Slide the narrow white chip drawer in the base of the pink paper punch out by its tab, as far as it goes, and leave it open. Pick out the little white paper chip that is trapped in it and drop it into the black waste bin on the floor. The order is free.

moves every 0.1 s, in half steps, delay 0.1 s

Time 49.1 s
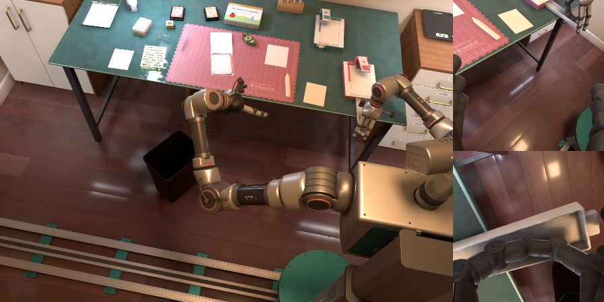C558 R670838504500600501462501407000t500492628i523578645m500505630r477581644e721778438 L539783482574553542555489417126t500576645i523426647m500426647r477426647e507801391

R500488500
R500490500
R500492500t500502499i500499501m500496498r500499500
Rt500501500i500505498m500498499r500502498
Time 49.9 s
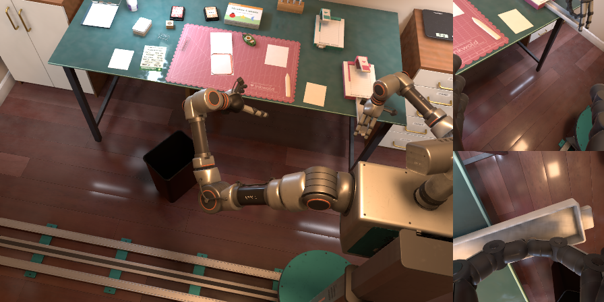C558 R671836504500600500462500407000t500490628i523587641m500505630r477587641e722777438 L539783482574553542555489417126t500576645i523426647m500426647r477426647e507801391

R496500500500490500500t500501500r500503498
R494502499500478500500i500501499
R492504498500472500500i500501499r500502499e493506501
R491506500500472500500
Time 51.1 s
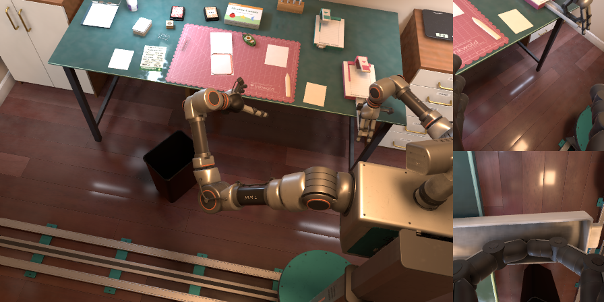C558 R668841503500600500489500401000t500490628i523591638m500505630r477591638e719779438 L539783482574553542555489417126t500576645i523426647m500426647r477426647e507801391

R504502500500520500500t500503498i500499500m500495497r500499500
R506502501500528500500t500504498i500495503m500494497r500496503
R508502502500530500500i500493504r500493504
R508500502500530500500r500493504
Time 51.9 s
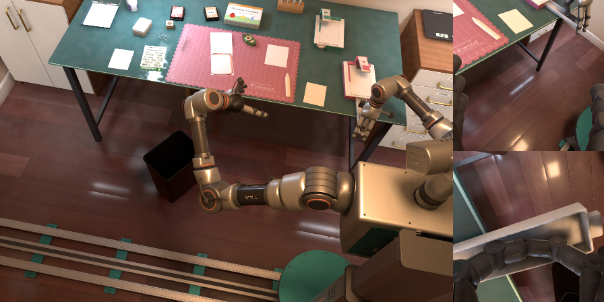C558 R670840504500600500463500407000t500491628i523580644m500504630r477581644e721779438 L539783482574553542555489417126t500576645i523426647m500426647r477426647e507801391

R497482501500482500500
R497480501500472500500
R496484500498470499500
R496488500498470499500
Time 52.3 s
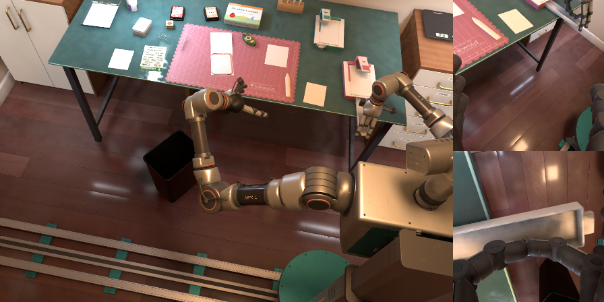C558 R670836504500600500481500402000t500491628i523578645m500504630r477578645e721776439 L539783482574553542555489417126t500576645i523426647m500426647r477426647e507801391

R497492501500480500500t500501500i500502499m500498499r500502499
Ri500506497r500506497
Ri500509495r500509496
Ri500509495r500509496
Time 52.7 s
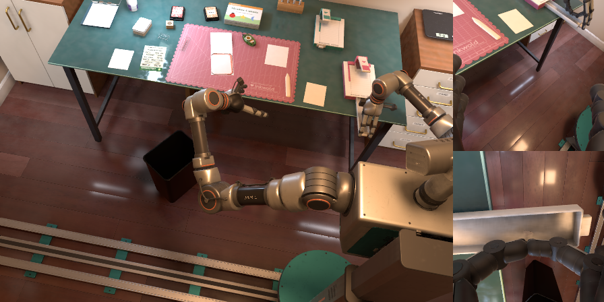C558 R669835504500600500489500401000t500491629i523582643m500505630r477583642e721776439 L539783482574553542555489417126t500576645i523426647m500426647r477426647e507801391

Rt500501499i500507496r500506497
R501504498500494500500t500499499i500507496m500501499r500506496
R504508498500488500500t500495500i500510493m500506500r500510493
R505512498500490500500t500493500i500512491m500510500r500513490
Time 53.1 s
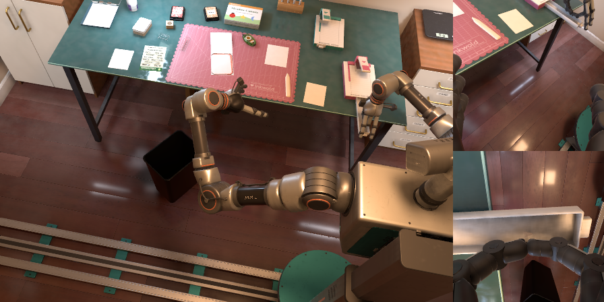C558 R670836504500600500494500400000t500489628i523592637m500507630r477592638e721776439 L539783482574553542555489417126t500576645i523426647m500426647r477426647e507801391

R505512498500492500500i500511492r500511492
R503512499500492500500
R501514498500494500500
R498514499
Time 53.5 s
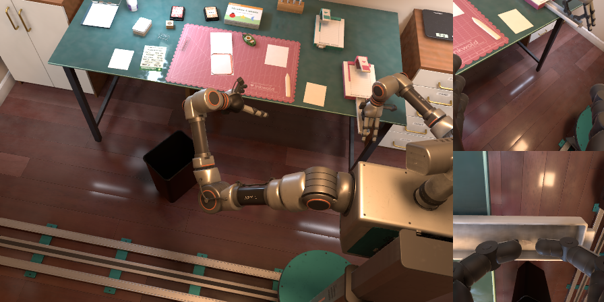C558 R670838503500600500499500400013t500484628i523602629m500515630r477602629e722777438 L539783482574553542555489417126t500576645i523426647m500426647r477426647e507801391

R500512500
R500510500m500499500
R500510500
R499506497
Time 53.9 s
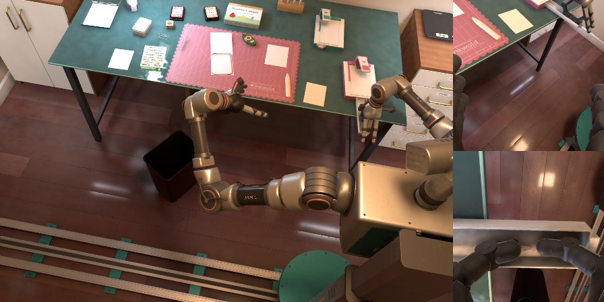C558 R670841503500600500500500400013t500484628i523603629m500515630r477603629e721778438 L539783482574553542555489417126t500576645i523426647m500426647r477426647e507801391

R500502496
R501502494t500500501
R501502494m500501501
R501502494
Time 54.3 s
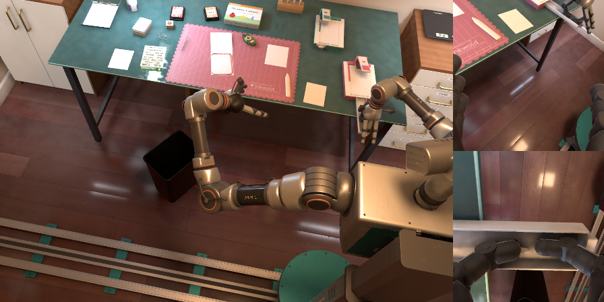C558 R670841502500600500499500400013t500483628i523603629m500514630r477603629e722779437 L539783482574553542555489417126t500576645i523426647m500426647r477426647e507801391

R501502494t500501501
R502502497
Rm500502501
hold
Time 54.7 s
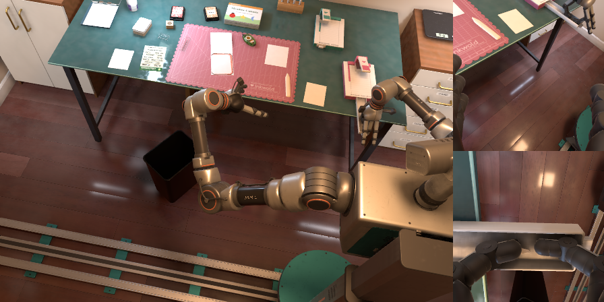C558 R670841502500600500499500400011t500484629i523603629m500513630r477603629e723779437 L539783482574553542555489417126t500576645i523426647m500426647r477426647e507801391

hold
Rm500503502
Rt500499501
R501500498t500495501m500508501
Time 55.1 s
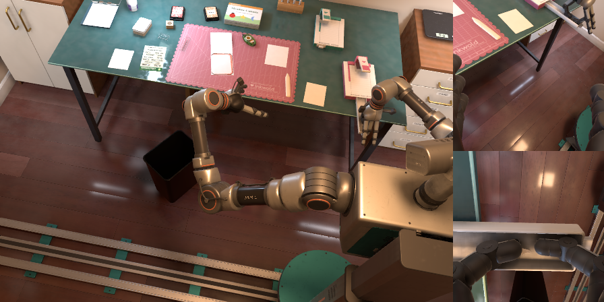C558 R671841502500600500499500400011t500485629i523603629m500513630r477603629e723779437 L539783482574553542555489417126t500576645i523426647m500426647r477426647e507801391

R501494498t500487502m500515501
R500484500500498500500t500480500m500523500
R499472497500492500500t500482503m500531504
R498462492500486500500t500485506m500527507
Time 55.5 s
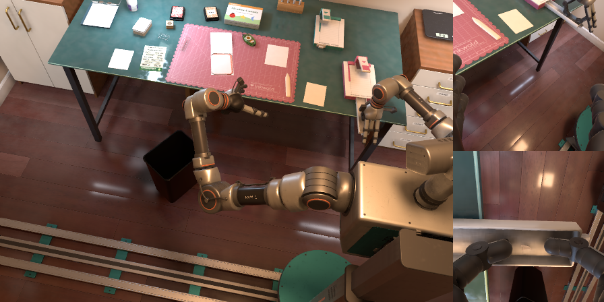C558 R671837501501600500502500400046t500469630i523603629m500533632r477603629e724777438 L539783482574553542555489417126t500576645i523426647m500426647r477426647e507801391

R498456487500482500500t500492506m500509507
R498458483500478500500m500497504e517494498
R500466475499474502500m500492502
R500476475499478502500
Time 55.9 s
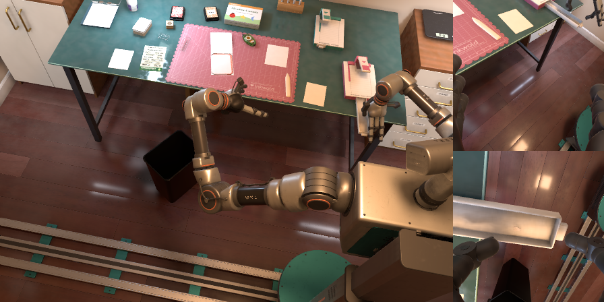C558 R670829497500600500519500402062t500461637i523603629m500541638r477603629e728776437 L539783482574553542555489417126t500576645i523426647m500426647r477426647e507801391

R501488487500488500500
Rt500499500
R500500500
hold
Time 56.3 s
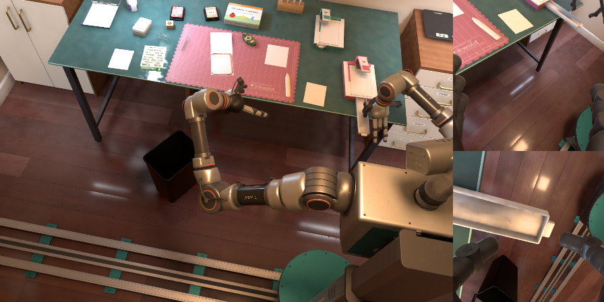C558 R670827496500600500524500403060t500460637i523603629m500538639r477603629e729776437 L539783482574553542555489417126t500576645i523426647m500426647r477426647e507801391

Rt500496505m500504506
Rt500490508m500510508
Rt500485507m500514507
Rt500483504m500516503
Rt500485502m500517501
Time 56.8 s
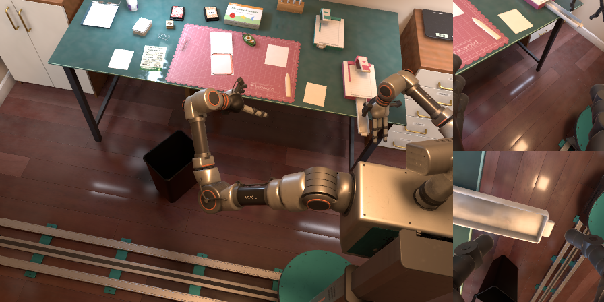C558 R670827495500600500524500403084t500449644i523603629m500550647r477603629e729775437 L539783482574553542555489417126t500576645i523426647m500426647r477426647e507801391

Rt500482501m500518500
Rt500483500m500516500
Rt500487499
Rt500493499
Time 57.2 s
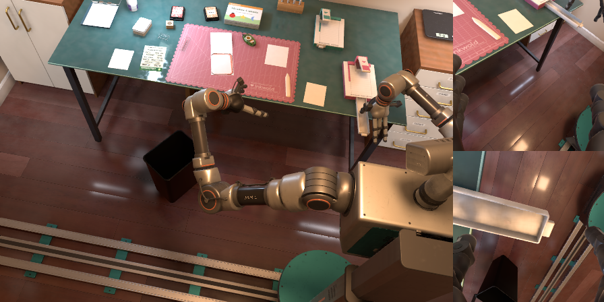C558 R670827495500600500524500403126t500429646i523603629m500572647r477603629e729775437 L539783482574553542555489417126t500576645i523426647m500426647r477426647e507801391

Rm500501500
R507498483498494499500
R518498464497486498500
R523498456496482500500
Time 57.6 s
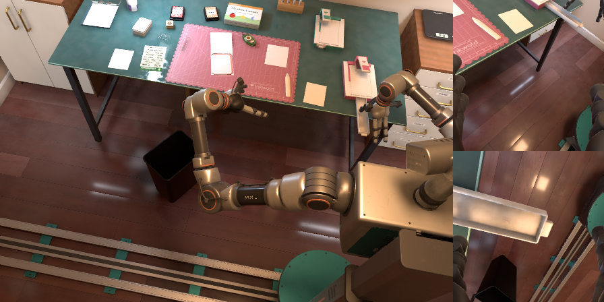C558 R671827493501600499527499404126t500424645i523603629m500574647r477603629e733776436 L539783482574553542555489417126t500576645i523426647m500426647r477426647e507801391

R521498455496482500500
R513508468496488500500
R504522489
R500532500498500499500
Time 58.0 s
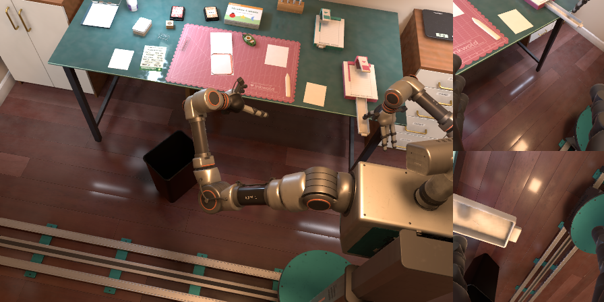C558 R675828485501600497537497407126t500424645i523603629m500574647r477603629e738778433 L539783482574553542555489417126t500576645i523426647m500426647r477426647e507801391

R499536502
R502532501
R500524500
R498514499500504500500
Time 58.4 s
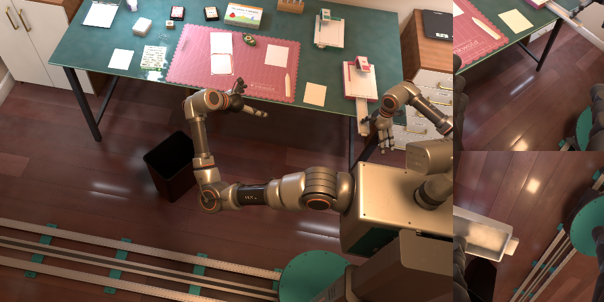C558 R675835485501600497537496407126t500424645i523603629m500574647r477603629e737781433 L539783482574553542555489417126t500576645i523426647m500426647r477426647e507801391

R494504499500508500500
R489500499500518500500
R485500498500528500500
R482500499500532500500
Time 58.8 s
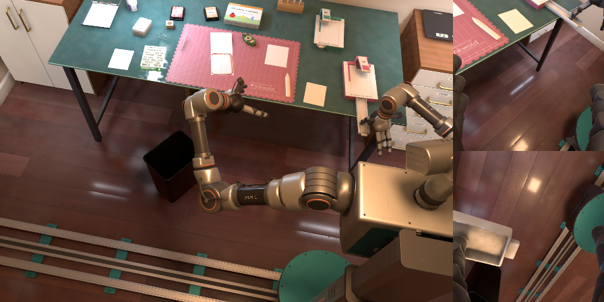C558 R674836485501600496527496404126t500424645i523603629m500574647r477603629e735782433 L539783482574553542555489417126t500576645i523426647m500426647r477426647e507801391

R482500499500532500500
R483500502500532500500
R482500504500532500500
R479500504500532500500
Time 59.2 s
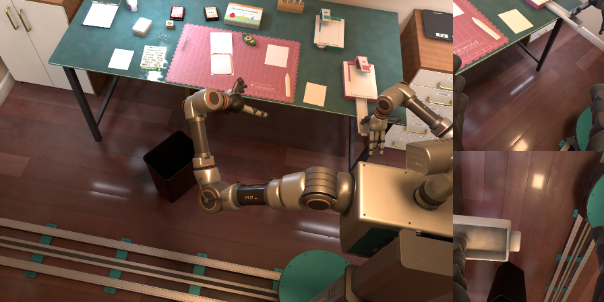C558 R670836485500600496503496400126t500424645i523603629m500574647r477603629e732783433 L539783482574553542555489417126t500576645i523426647m500426647r477426647e507801391

R481500505500532500500
R483500506500532500500
R482500508500532500500
R483500509500532500500
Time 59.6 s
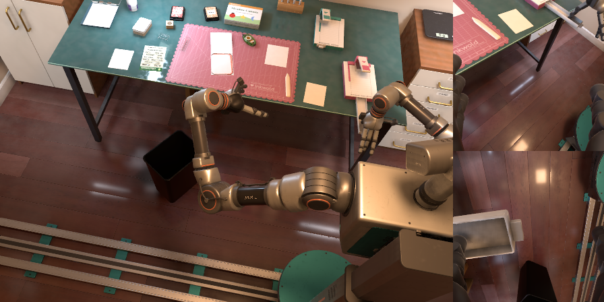C558 R665836486499600496478496403126t500424645i523603629m500574647r477603629e728784434 L539783482574553542555489417126t500576645i523426647m500426647r477426647e507801391

R482500511500532500500
R482500511502532501500
R484500512503532499500e478506502
R483500513500532500500e474506501
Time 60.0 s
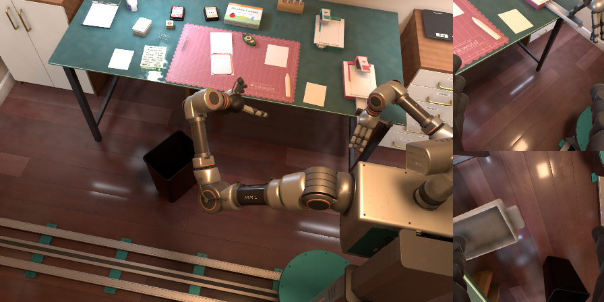C558 R662836489498600497454496411126t500424645i523603629m500574647r477603629e723784435 L539783482574553542555489417126t500576645i523426647m500426647r477426647e507801391

R485500514500532500500
R490500510500520500500
hold
hold
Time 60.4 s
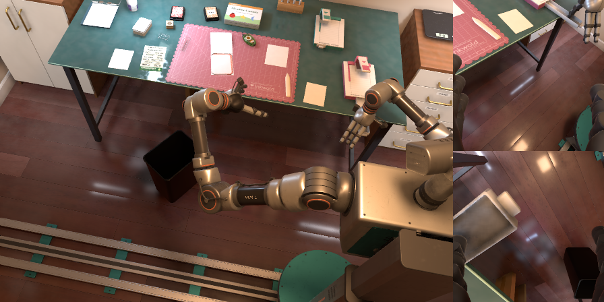C558 R659836491498600496438496421126t500424645i523603629m500574647r477603629e720784435 L539783482574553542555489417126t500576645i523426647m500426647r477426647e507801391

R498494499502502501500
R495490497500504500500
R490492494500506500500
R484496491500508500500
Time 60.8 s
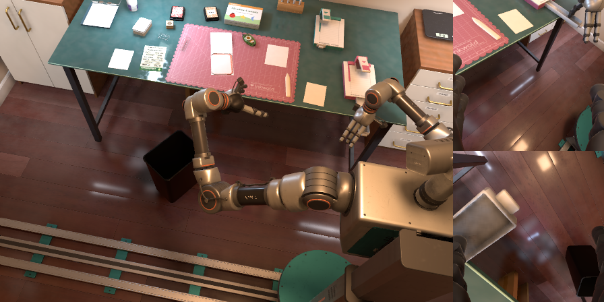C558 R658835491498600497437496423126t500424645i523603629m500574647r477603629e720784435 L539783482574553542555489417126t500576645i523426647m500426647r477426647e507801391

R486502492500508500500
R491508495
R497510498500502500500
R500510500
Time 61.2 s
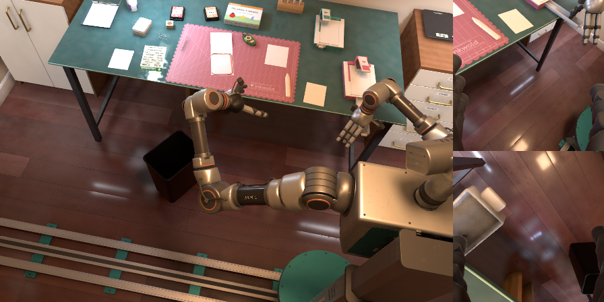C558 R656836489497600497433496426126t500424645i523603629m500574647r477603629e718785435 L539783482574553542555489417126t500576645i523426647m500426647r477426647e507801391

R500506500
hold
hold
R508502493500484500500
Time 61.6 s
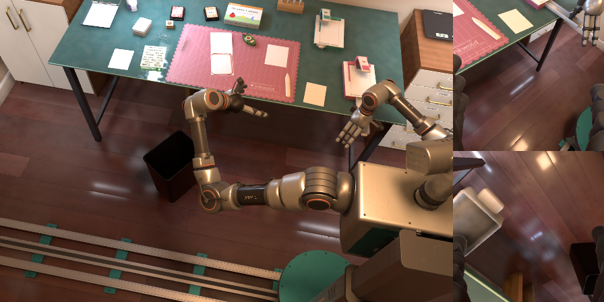C558 R656836489498600498433497426126t500424645i523603629m500574647r477603629e718785435 L539783482574553542555489417126t500576645i523426647m500426647r477426647e507801391

R518502489500468500500
R521500487500464500500
R522500490498464499500t500501501
R523500492497462501500
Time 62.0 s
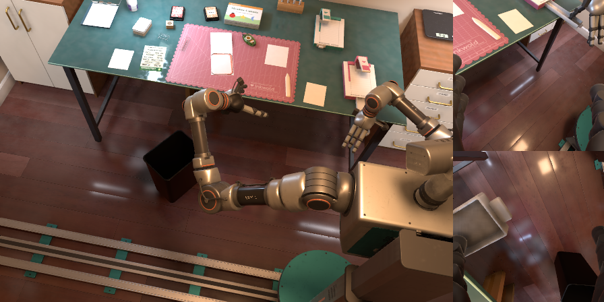C558 R660836487499600497454497411126t500424645i523603629m500574647r477603629e723785434 L539783482574553542555489417126t500576645i523426647m500426647r477426647e507801391

R525500493499464502500
R525500493500464500500
R525502496498464499500
R524502498498464499500
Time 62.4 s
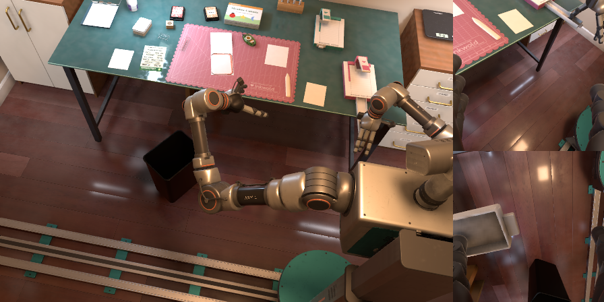C558 R665836485500600497481497402126t500424645i523603629m500574647r477603629e729784434 L539783482574553542555489417126t500576645i523426647m500426647r477426647e507801391

R526502499500464500500
R525502500499464502500
R526502503497464501500
R526500503498464499500
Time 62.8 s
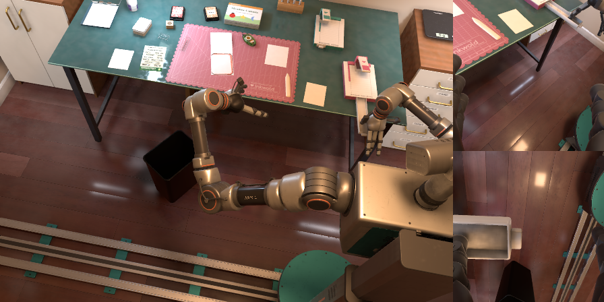C558 R671836485500600497510497401126t500424645i523603629m500574647r477603629e734783433 L539783482574553542555489417126t500576645i523426647m500426647r477426647e507801391

R525500505498464499500t500500499
R526502508498464499500
R525502509500464500500
R524502511500464500500
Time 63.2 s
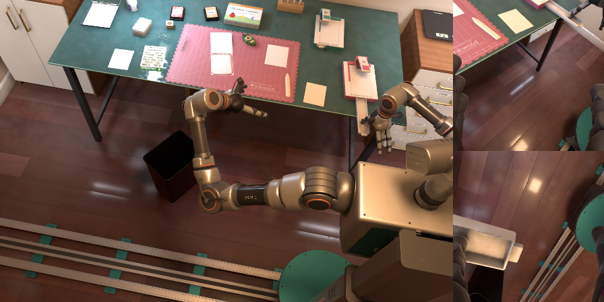C558 R676836487501600497537497407126t500424644i523603629m500574647r477603629e737780433 L539783482574553542555489417126t500576645i523426647m500426647r477426647e507801391

R523500513500464500500
R522500515498464499500
R522500515498464499500
R519500515500464500500
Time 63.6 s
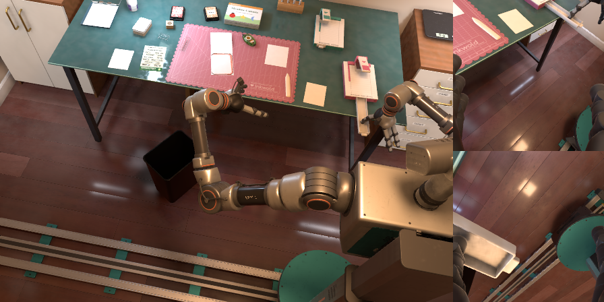C558 R681836490502600497562496422126t500424644i523603629m500574647r477603629e739778433 L539783482574553542555489417126t500576645i523426647m500426647r477426647e507801391

R518502517500464500500t500501501e503498499
R517502519500464500500
R516500521500464500500
R516500521500464500500
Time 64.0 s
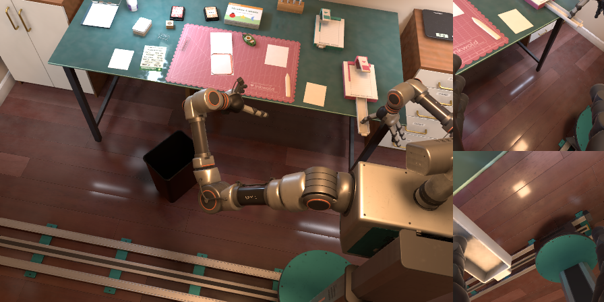C558 R685836494503600498581497442126t500424645i523603629m500574647r477603629e740777434 L539783482574553542555489417126t500576645i523426647m500426647r477426647e507801391

R514500520500466500500
R506498513501480498500
R502494504
R499486497500504500500
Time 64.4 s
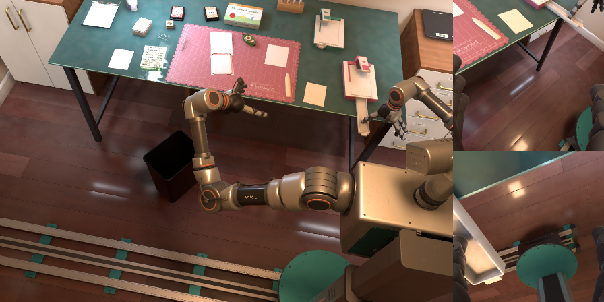C558 R687836497503600498590496456126t500425645i523603629m500574647r477603629e739775434 L539783482574553542555489417126t500576645i523426647m500426647r477426647e507801391

R496480495500510500500t500499500
R493478492500518500500
R493480489500526500500
R496488491500518500500
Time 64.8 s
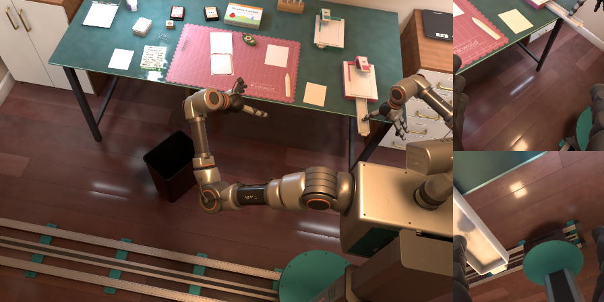C558 R686831495503600498583497445126t500424645i523603629m500574647r477603629e740774434 L539783482574553542555489417126t500576645i523426647m500426647r477426647e507801391

R498496496
hold
R500500500
Rt500491495m500501498
Rt500485491m500495501
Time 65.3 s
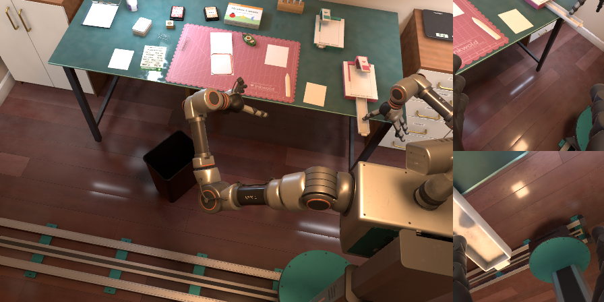C558 R686831494503600498582497443126t500423645i523603629m500574647r477603629e740774434 L539783482574553542555489417126t500576645i523426647m500426647r477426647e507801391

Rt500483488m500482505
Rm500482505
Rt500493494m500482504
Rm500482502
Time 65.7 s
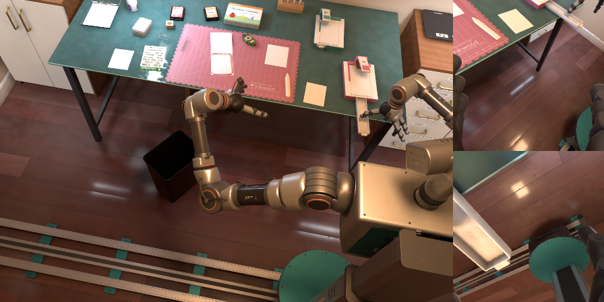C558 R686831494503600498582497443126t500407634i523603629m500557651r477603629e740774434 L539783482574553542555489417126t500576645i523426647m500426647r477426647e507801391

Rm500482502
Rm500482501
Rm500482500
Rm500482498
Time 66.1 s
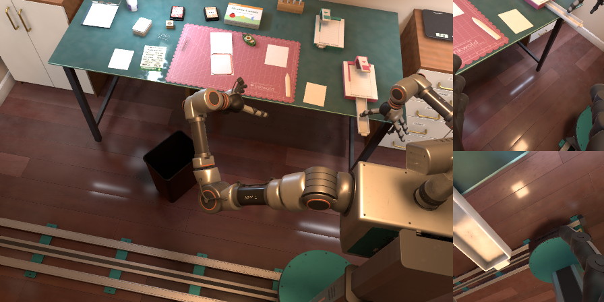C558 R686831494503600498582497443112t500406633i523603629m500536653r477603629e740774434 L539783482574553542555489417126t500576645i523426647m500426647r477426647e507801391

Rm500482497
Rm500483496
Rm500483495
Rt500501501m500505498
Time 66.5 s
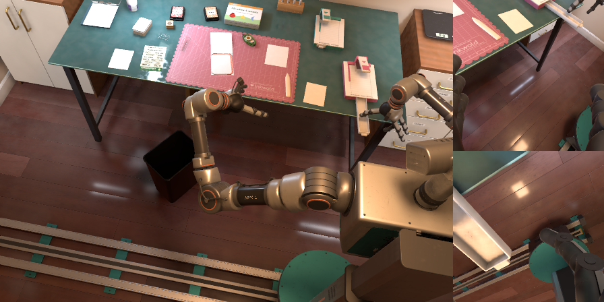C558 R686831494503600498582497443091t500406633i523603629m500515649r477603629e740774434 L539783482574553542555489417126t500576645i523426647m500426647r477426647e507801391

Rm500508498
Rm500509500
Rt500500501m500511500
Rm500512500
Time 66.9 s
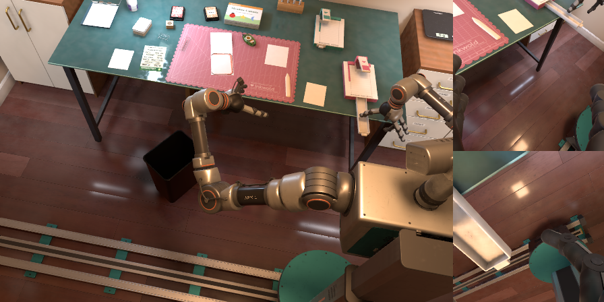C558 R686831494503600498582497443099t500406633i523603629m500523647r477603629e740774434 L539783482574553542555489417126t500576645i523426647m500426647r477426647e507801391

Rt500499500m500512500
Rt500497498m500512500
Rm500512499
Rm500510499
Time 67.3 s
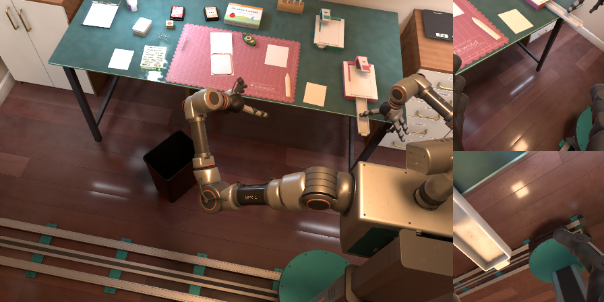C558 R686831494503600498582497443116t500404633i523603629m500537647r477603629e740774434 L539783482574553542555489417126t500576645i523426647m500426647r477426647e507801391

Rt500500499m500507499
Rt500501500
hold
Rt500501501
Rm500510500
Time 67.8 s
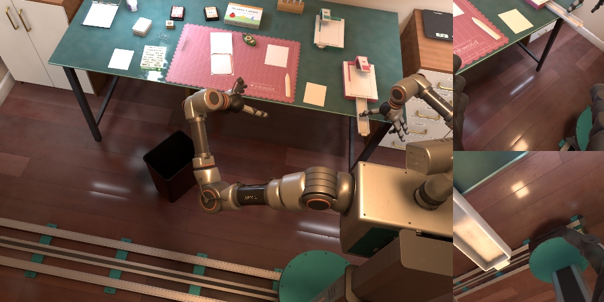C558 R686831494503600498582497443122t500405632i523603629m500544646r477603629e740774434 L539783482574553542555489417126t500576645i523426647m500426647r477426647e507801391

Rm500511500
Rm500510500
hold
hold
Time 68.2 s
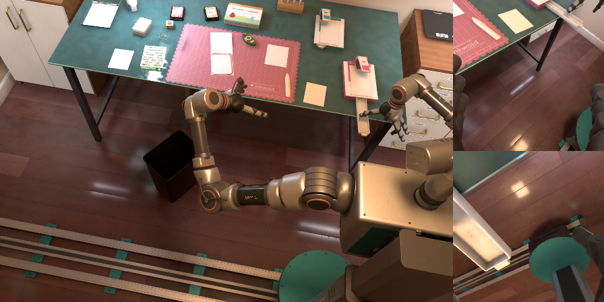C558 R686831494503600498582497443126t500405633i523603629m500555647r477603629e740774434 L539783482574553542555489417126t500576645i523426647m500426647r477426647e507801391

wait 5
R493496521502516501500
R486492540501530503500
R482494547502534504500
R483498543503540502500
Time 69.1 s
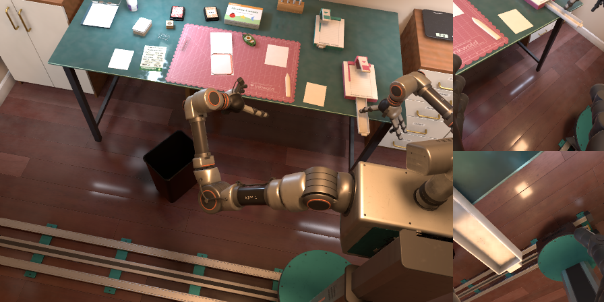C558 R684830500501600498573498431126t500405633i523603629m500555647r477603629e734772437 L539783482574553542555489417126t500576645i523426647m500426647r477426647e507801391

R490498526503562502500
R498498508503586499500
R502500501501596498500
R500500500500598500500
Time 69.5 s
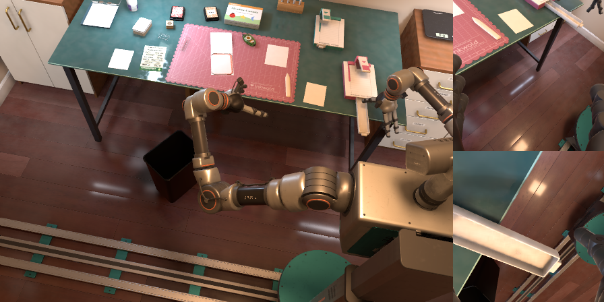C558 R682829505500600500527500404126t500405633i523603629m500555647r477603629e731772438 L539783482574553542555489417126t500576645i523426647m500426647r477426647e507801391

R498502499500600500500e496516495
R500502500500600500500
R500500500500600500500
R501500498501598498500
